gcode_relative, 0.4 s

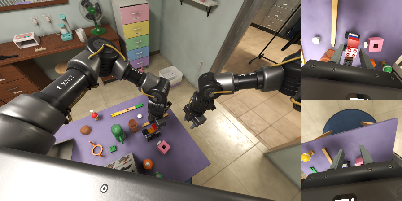R 453 -153 148, 0 0 -100, -81 -58 0, 46. L 421 30 126, 0 0 -100, -81 -59 0, 46. Base. Camera 124 12 750, 60 10 -80, 16 -99 0

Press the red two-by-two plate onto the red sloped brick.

T2 G91 G1 X-0.9 Y-0.5 Z28.6 A0.0 B-0.1 C-2.4 S46.0
